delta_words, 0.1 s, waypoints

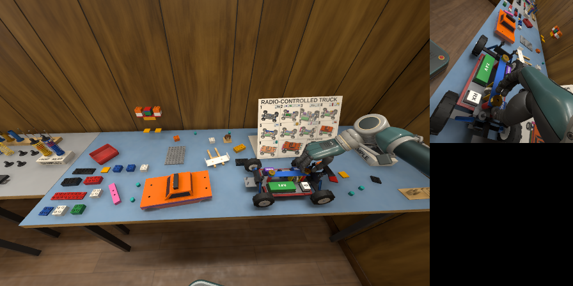R 362 453 343, -4 100 0, -99 -4 9, 29, tips 15 25 125, 24 69 126, 7 69 125, -10 40 66, -21 39 60. Base. Camera 1390, 0 67 74, 100 0 0

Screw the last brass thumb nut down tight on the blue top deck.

R right 1 down 1 away 1 ccw 39 open 1t500499500i500500500r500500500l500500500 B500500500
